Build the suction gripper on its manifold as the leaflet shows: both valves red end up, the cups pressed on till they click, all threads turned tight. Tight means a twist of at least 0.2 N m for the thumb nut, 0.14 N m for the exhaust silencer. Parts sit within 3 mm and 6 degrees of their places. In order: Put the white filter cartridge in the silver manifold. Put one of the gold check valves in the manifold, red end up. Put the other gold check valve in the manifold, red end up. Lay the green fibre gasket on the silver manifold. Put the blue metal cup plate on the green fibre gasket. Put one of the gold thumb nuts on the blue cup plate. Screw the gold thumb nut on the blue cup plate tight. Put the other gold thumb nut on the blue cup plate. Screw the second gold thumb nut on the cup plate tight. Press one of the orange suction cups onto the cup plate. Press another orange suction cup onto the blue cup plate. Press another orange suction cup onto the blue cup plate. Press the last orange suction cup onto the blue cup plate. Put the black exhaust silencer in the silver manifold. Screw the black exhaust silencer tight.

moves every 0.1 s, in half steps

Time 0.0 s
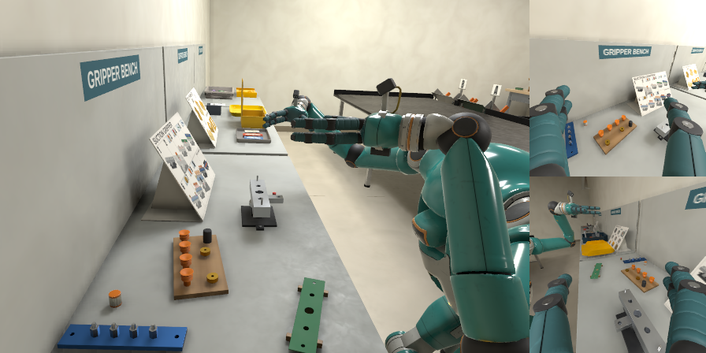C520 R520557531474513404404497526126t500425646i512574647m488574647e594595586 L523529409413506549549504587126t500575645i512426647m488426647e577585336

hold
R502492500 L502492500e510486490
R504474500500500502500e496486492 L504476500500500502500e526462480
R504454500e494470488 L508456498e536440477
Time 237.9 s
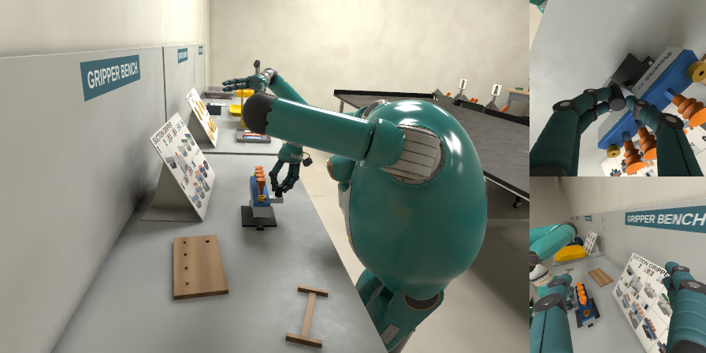C520 R481537581459513410409497541126t500425646i512574647m488574647e562573616 L516602515476597498423480439019t500519646i512483647m488482647e498533450

L500500500488548499500t500495498i500502499m500503499
L500500502478584499500t500492496i500505498m500505498
L500500502473602497500t500490496i500507498m500507498e502486504
L500500502473604497500
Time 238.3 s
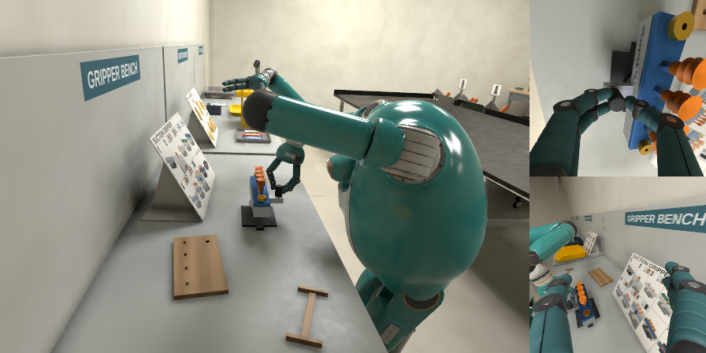C520 R481537581459513410409497541126t500425646i512574647m488574647e562574616 L516602515476597498403476498017t500518645i512485646m488484646e499532451

L500500504473604497500t500490496
L502500504473606497500t500490497i500504499
L502500502473606497500t500490496i500505498
L502500502473604497500
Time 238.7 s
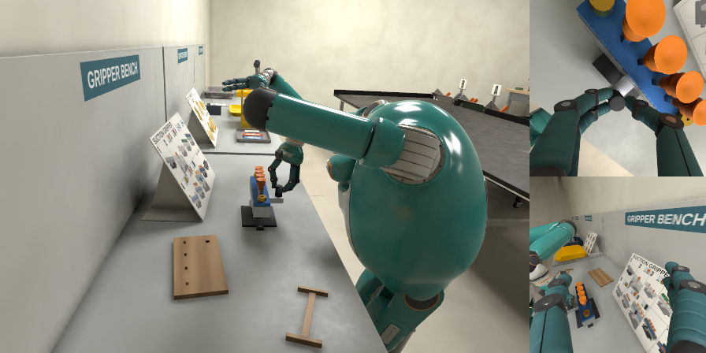C520 R481537581459513410409497541126t500425646i512574647m488574647e562574616 L516602516476597499431484570016t500517645i512485646m488484646e499531451

L504500502472604499500m500506498
L504500502472606499500
L504500500471606497500
L504502500473604497500e504490502
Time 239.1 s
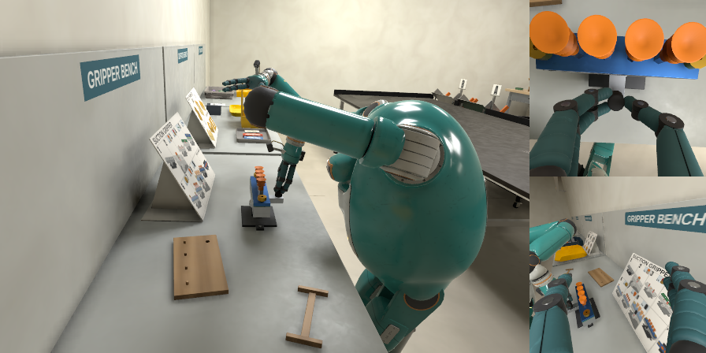C520 R481537581459513410409497541126t500425646i512574647m488574647e562574616 L516603516476597498501502600015t500516644i512484646m488483646e499530451

L504502498473604497500
L504500498471604497500
L504502496471604497500t500493498i500508497m500508497
L502502496471606497500
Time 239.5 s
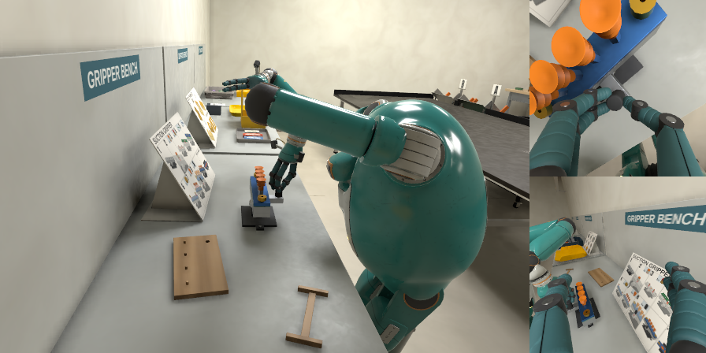C520 R481537581459513410409497541126t500425646i512574647m488574647e562573616 L517603516476597499571518568015t500515644i512483647m488483646e500528451

L502500496471606497500
L500500496472604499500
L500502496472604499500
L498502496472604499500
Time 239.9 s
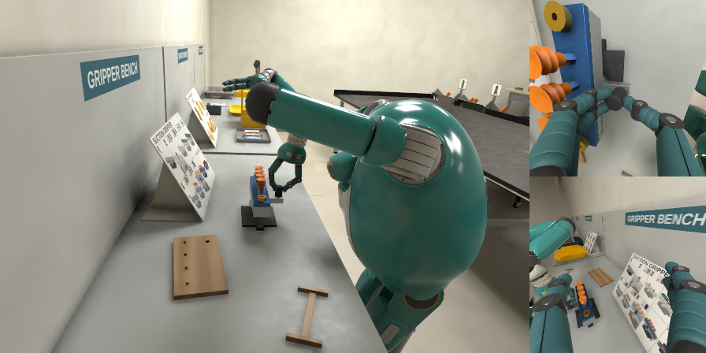C520 R481537581459513410409497541126t500425646i512574647m488574647e562573616 L518603516476597499597523495015t500515644i512484646m488483647e500528451

L498500496472604499500t500495499m500509497
L498500498472604499500
L498502498471604497500
L498502498473606497500e502492500
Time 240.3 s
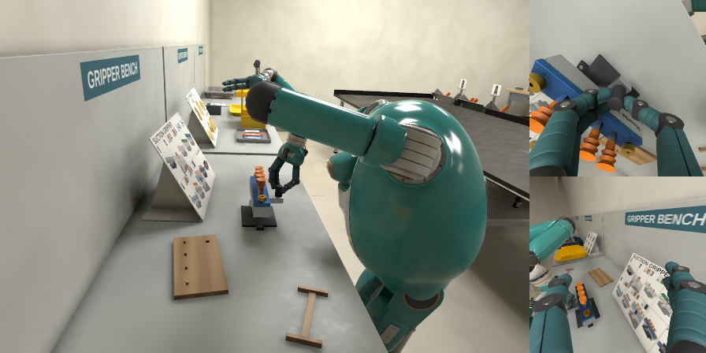C520 R481537581459513410409497541126t500425646i512574647m488574647e562573616 L517603515476597498564514425015t500516645i512485645m488484647e500527451

L498502498473606497500
L498502500472604499500
L498502500472604499500t500492498i500505499m500507497
L498502498473598497500
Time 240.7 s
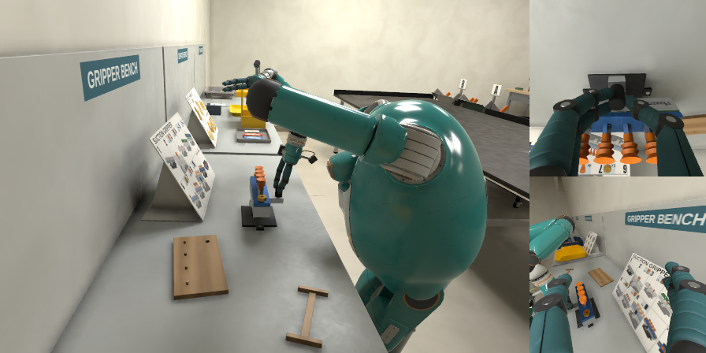C520 R481537581459513410409497541126t500425646i512574647m488574647e562573616 L517602516476597499492496400015t500518646i512486645m488485646e500526451

L498502498484562498500
hold
hold
hold
L500498498t500495498i500502500m500503499
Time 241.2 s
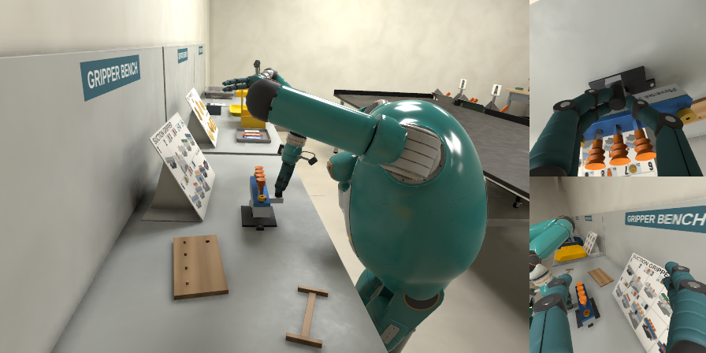C520 R481537581459513410409497541126t500425646i512574647m488574647e562573616 L517602515476597499474492404015t500518646i512486645m488485646e500526451

L500496498502488502500t500500499i500501500m500501500
L500496500510452503500t500502500i500499500m500499500
L500496500520416502500t500503500i500497500m500498500
L500496500527398503500t500504500i500496500m500497499e502496500
